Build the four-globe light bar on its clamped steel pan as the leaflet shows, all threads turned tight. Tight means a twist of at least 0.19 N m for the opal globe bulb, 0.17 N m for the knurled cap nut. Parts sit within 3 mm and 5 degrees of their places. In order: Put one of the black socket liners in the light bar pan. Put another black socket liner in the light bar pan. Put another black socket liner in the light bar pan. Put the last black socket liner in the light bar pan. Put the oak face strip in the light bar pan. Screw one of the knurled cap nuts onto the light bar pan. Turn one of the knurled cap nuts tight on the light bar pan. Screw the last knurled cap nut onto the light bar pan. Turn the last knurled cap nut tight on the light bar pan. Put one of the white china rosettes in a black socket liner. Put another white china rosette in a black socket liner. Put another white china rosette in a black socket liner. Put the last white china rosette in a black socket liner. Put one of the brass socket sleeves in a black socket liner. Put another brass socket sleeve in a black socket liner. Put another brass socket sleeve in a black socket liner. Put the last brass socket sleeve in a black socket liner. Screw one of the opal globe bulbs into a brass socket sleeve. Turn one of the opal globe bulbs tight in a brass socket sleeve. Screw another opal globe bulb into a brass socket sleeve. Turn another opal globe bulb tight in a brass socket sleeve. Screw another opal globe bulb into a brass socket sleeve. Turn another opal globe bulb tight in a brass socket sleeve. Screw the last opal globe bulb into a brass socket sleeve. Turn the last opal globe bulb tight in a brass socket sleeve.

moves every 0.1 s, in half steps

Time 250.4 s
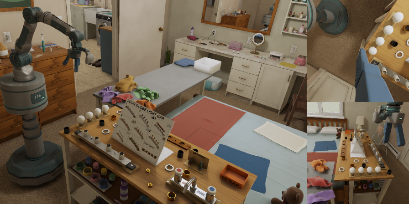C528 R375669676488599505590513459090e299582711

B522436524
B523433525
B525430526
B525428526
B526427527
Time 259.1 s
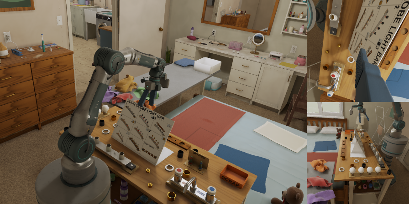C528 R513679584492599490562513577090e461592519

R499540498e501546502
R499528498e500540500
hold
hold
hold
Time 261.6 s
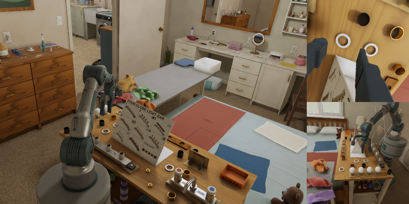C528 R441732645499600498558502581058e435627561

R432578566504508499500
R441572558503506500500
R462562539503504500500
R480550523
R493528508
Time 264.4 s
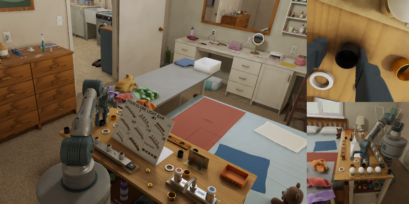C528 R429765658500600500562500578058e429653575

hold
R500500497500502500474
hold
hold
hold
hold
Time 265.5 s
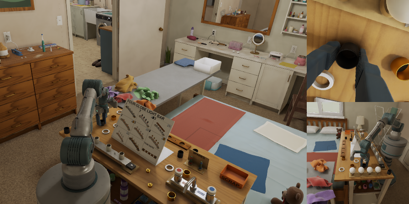C528 R429765658501600500563500578036e428653575

hold
R499480496
R497460490
R490450472
R482456448
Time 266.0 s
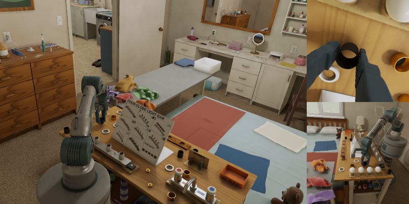C528 R428759656500600500563499578036e428647573

R470454424
R463450406
R460448396498500501500
R459448392
R459448392
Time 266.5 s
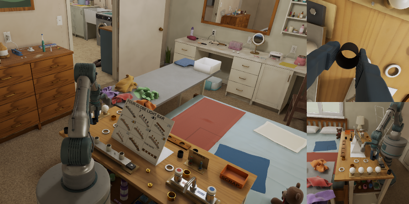C528 R419746634500600501563499578036e424623558

R459450392
R463456402
R468462415
R476480438
R485494456
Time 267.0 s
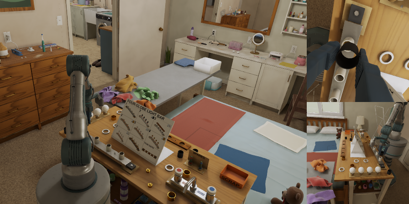C528 R410736611500600501563499578036e420607541

R491504476
hold
hold
hold
hold
R502514499
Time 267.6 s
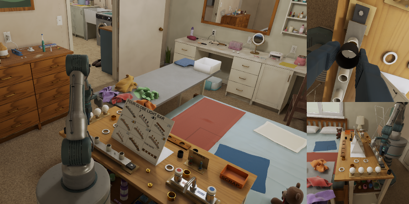C528 R409736609500600500563500578036e420607540

R503526498
R504536499
R504534499
R503528498
R500518497
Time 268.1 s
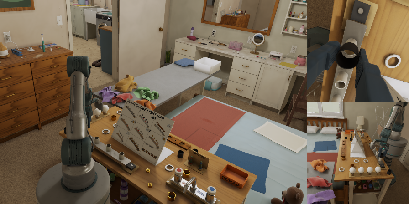C528 R410744609500600500563500578036e419610544

R500514497
R500514497
R500516497
R500516497
R500518497
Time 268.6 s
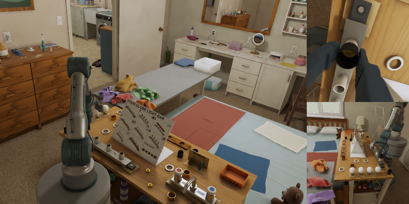C528 R410747609500600500563500578036e419612546

R500522497
R500524497
R500524497
R500522497
R500522497
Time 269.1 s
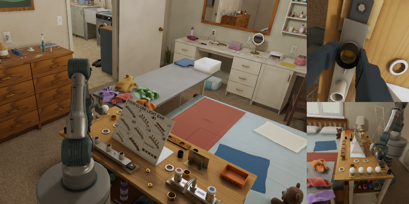C528 R410753609500600500563500578036e418615549

R499520498
R499514498
R499508498
hold
hold
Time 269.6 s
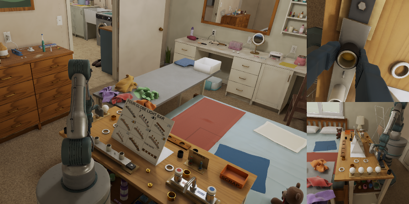C528 R410756609500600500563500578036e418616551

hold
R499502498500500500514
hold
hold
R500500497
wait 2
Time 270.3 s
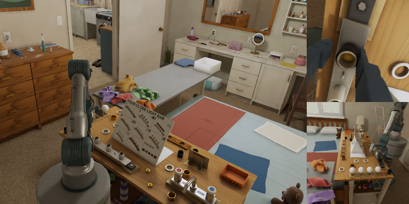C528 R410756609500600500562500578050e418616551

R502488499
R504468502
R502448503502500499508
R500440503500498500500
R483450508500492500500
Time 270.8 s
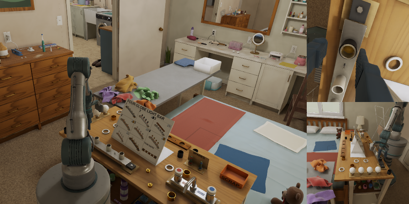C528 R410746610500600500562500579058e419612547

R464472519500486500500
R436492529500478500500
R411506537500468500500
R393512544500462500500
R382518547501460502500
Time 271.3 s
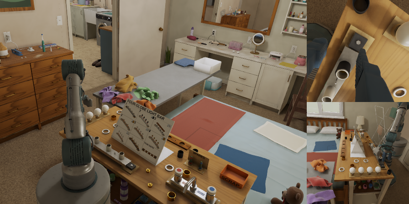C528 R393744618501600500544500590058e410617550

R386518544501460502500
R397518539503464501500
R418518532503472501500
R444522522500480502500
R470518512500488502500
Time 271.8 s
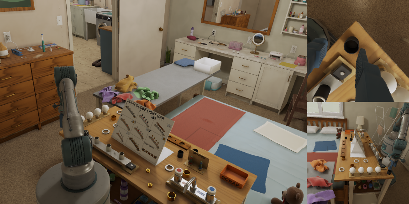C528 R369750628501600499516501599058e398629556

R486510502
R496502499
hold
hold
R504516499
R506532499
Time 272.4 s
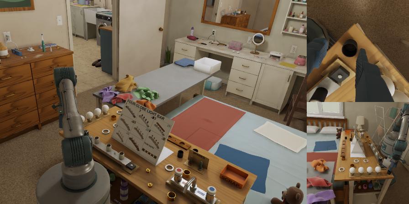C528 R368751628500600500515500599058e397631557

R508544501
R508544501
R506538499
R502534498
R499526496
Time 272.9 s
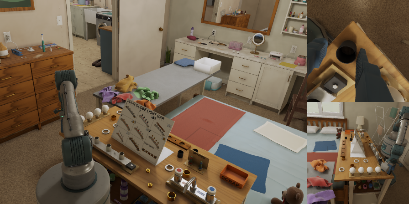C528 R370761629500600500515500599058e396636561

R499518496
R499510496
R501508494
hold
hold
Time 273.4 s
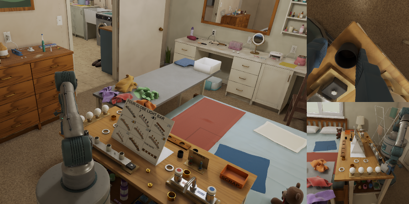C528 R370764628500600500515500599058e396638561

hold
R500500498500500500474
hold
hold
hold
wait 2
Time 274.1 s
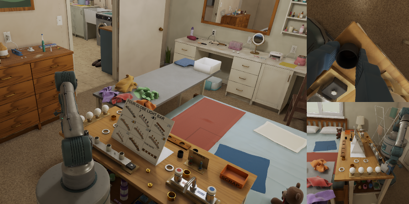C528 R369764628500600500515500599037e396638561

R500500498502500500494
hold
hold
hold
R503476495500502500500
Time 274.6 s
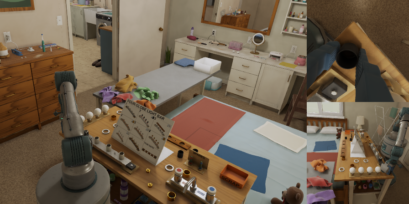C528 R369764628500600500515500599036e396638561

R509452493500504500500
R529430479500510500500
R553428465500518500500
R577428452500524500500
R592436441498528500500
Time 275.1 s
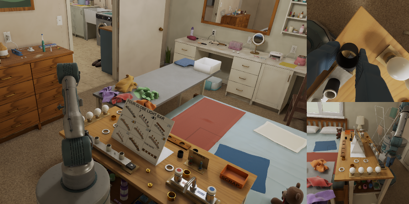C528 R381747621500600501528499596036e403623553

R601446436498528499500
R605454433497526499500
R609464431499526498500
R612472432499524498500
R614482434499522498500
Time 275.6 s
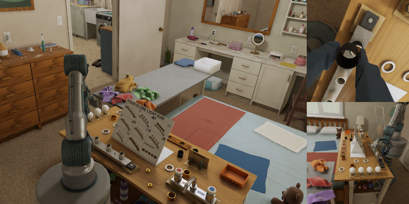C528 R408737605499600501549499587036e418606539

R613488435497522499500
R605492438499520498500
R594494447499516498500
R569502459499512498500
R547510473499508498500
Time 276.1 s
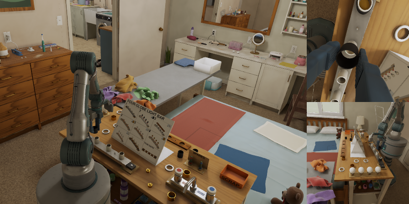C528 R430736592499600500561500579036e429599530

R523510485499504498500
hold
hold
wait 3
R499502498
hold
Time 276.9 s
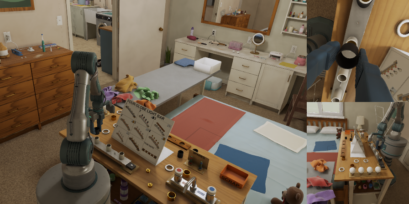C528 R432737591500600500562500578036e430599530

hold
hold
R502514499
R502526499
R500534497
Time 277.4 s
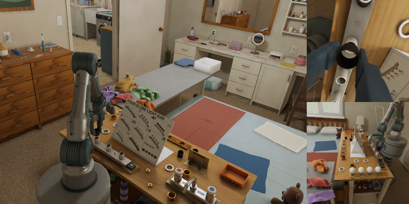C528 R432740591500600500562500578036e430601532

R500530497
R500526497
R500518497
R500516497
R500514497
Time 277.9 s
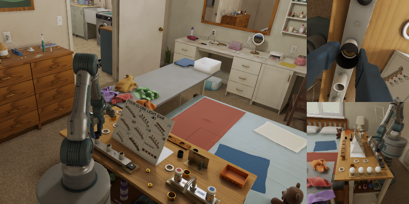C528 R432745591500600500562500578036e431603536

R500514497
R500514497
R500520497
R500524497
R500524497
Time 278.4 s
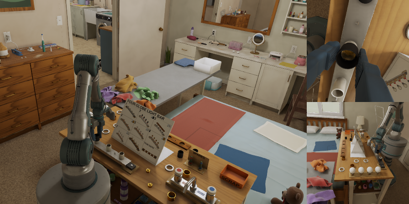C528 R432750591500600500562500578036e431606540

R500522497
R500524497
R500524497
R500518497
R500512497
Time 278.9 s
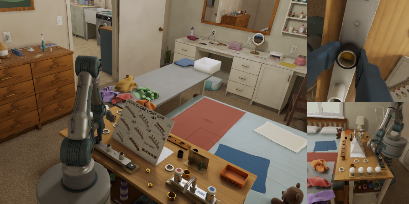C528 R432755591500600500562500578036e431609543

R500508497
R499506498
hold
hold
R500502497502500499514
hold
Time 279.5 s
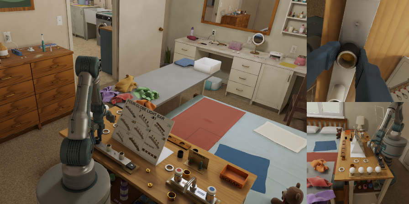C528 R432756591500600500562500578036e431609544

hold
hold
hold
hold
R502490499
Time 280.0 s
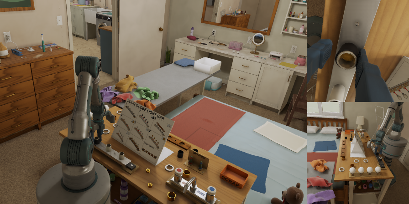C528 R432756591500600500562500578050e430609544

R504468502
R507448502
R509444498500496500500
R521452488500486500508
R544466478500472500500
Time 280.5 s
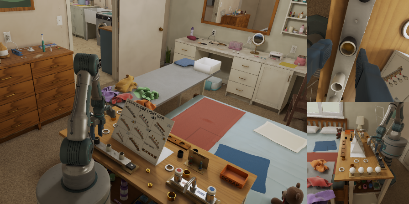C528 R434745591500600501559499581051e432603536

R570480467499456498500
R591488456499440498500
R603490450498432496500
R609490449499428496500
R609492450499428496500
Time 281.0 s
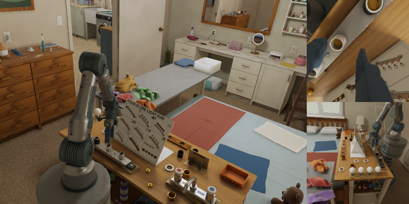C528 R456741581501600500512500599058e442599528

R611492450500428496500
R612492449500428494500
R612492448501428494500
R611492448502426494500
R609490449502426494500
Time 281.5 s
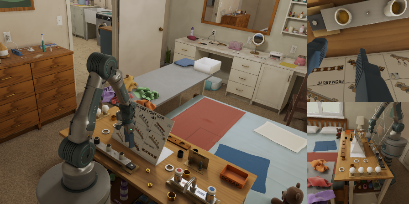C528 R484739568503600503451499587058e454597519

R608490451501426494500
R609490452502426494500
R608492452503426494500
R609494455503426495500
R610498458502426496500
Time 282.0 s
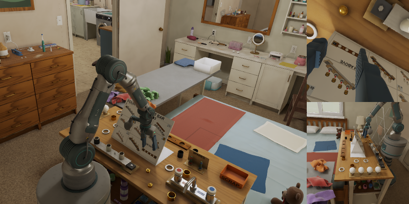C528 R509736557503600508411499546058e465598512

R614500462503426497500
R616504469503426497500
R614508479504426497500
R612514496502424498500
R607518514502424498500
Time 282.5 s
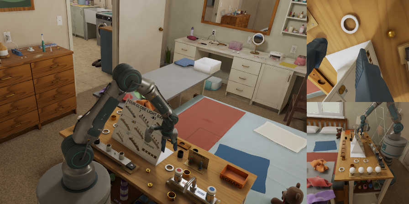C528 R540737550496599512403499476058e483607510

R596524535502422499500
R586530554503422499500
R571536569501426498500
R556540574501436498500
R538538564503450497500
